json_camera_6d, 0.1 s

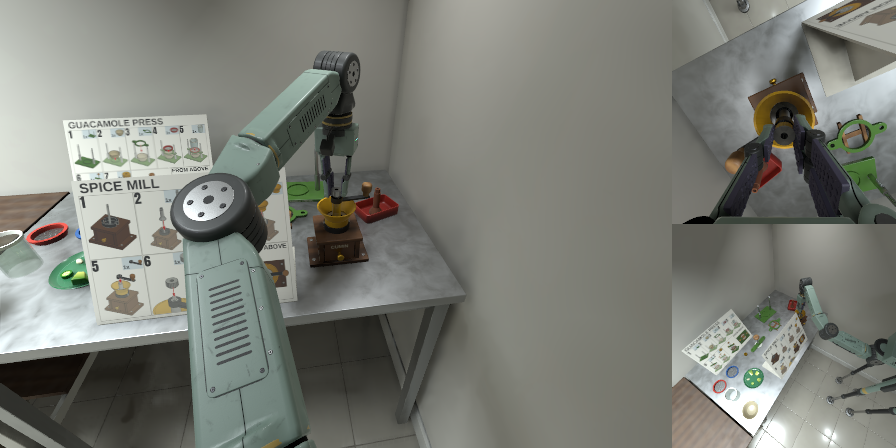R 2 -86 692, 0 81 59, -96 -16 21, 24. Base. Head -7 37. Camera 542, 0 -80 -60
{"arm": {"position": [0.002, -0.086, 0.692], "rotation": [-0.265, 0.569, -0.778, -0.964, -0.157, 0.214], "gripper": 0.024}, "base": [0.000, 0.000, 0.000], "head": [-0.122, 0.638]}

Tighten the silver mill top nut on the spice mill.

{"arm": {"position": [0.001, -0.086, 0.692], "rotation": [-0.265, 0.569, -0.778, -0.964, -0.157, 0.214], "gripper": 0.039}, "base": [0.000, 0.000, 0.000], "head": [-0.123, 0.638]}
